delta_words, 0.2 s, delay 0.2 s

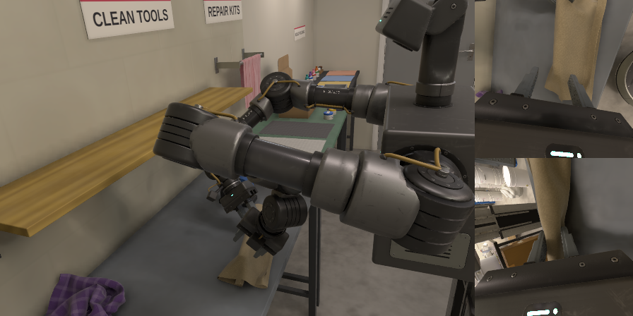R 11 584 890, 48 70 -52, -68 68 28, 26. L -15 551 745, -41 76 51, 75 60 -30, 56. Base. Camera 637, -3 38 92, 100 8 0

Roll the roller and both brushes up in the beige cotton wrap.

R up 3 tipnear 3 tipright 8 close 4 L down 2 away 2 ccw 1 tipleft 1 B500500500
